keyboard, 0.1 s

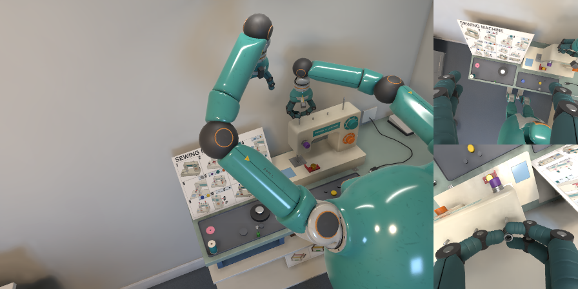R 217 822 1053, -1 100 7, -100 -2 4, 1, tips 0 -11 129, 12 8 130, -12 8 131. L 19 535 828, -14 96 24, 90 2 43, 126, tips 0 75 145, 12 -74 147, -12 -74 147. Base. Camera 1136, -11 65 75, 99 17 0

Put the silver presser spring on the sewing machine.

R> f2 x1
